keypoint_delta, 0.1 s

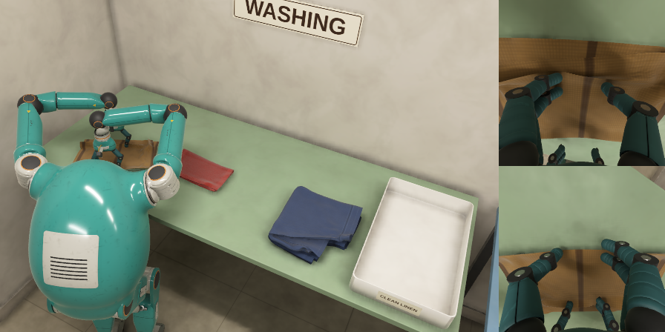R -556 1258 1424, 0 100 0, -100 0 -2, 57, tips 0 -38 146, 12 36 146, -12 37 147. L -558 1274 1586, 1 100 -1, 100 -1 1, 58, tips 0 38 145, 12 -37 147, -12 -37 146. Base. Camera 1297, 2 66 75, 100 -3 0

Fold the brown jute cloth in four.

R500501510504501500495501500t500500500i500500500m500501500 L501500511504501500495501500t500500500i500500500m500500500 B500500500
